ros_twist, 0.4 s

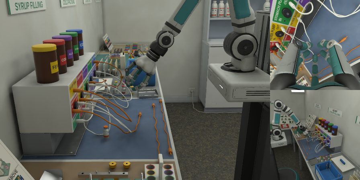R 536 16 993, 59 2 -81, -78 30 -55, 33, tips 0 -25 147, 23 -7 146, 14 19 147, -14 20 147, -24 -8 147. Base. Camera 496 1192 1375, 2 -94 -33, -100 -2 -2

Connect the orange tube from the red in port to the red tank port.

twist: {linear: {x: -0.078, y: -0.122, z: -0.179}, angular: {x: -0.07, y: 1.20, z: -0.10}}
gripper: {position: 0.032}
thumb: {thumb_x: 0.000, thumb_y: 0.000, thumb_z: 0.000}
index: {index_x: 0.000, index_y: 0.000, index_z: 0.000}
middle: {middle_x: 0.000, middle_y: 0.000, middle_z: 0.000}
ring: {ring_x: 0.000, ring_y: 0.000, ring_z: 0.000}
little: {little_x: 0.000, little_y: 0.000, little_z: 0.000}
cmd_vel: {linear: {x: 0.000, y: 0.000}, angular: {z: 0.000}}
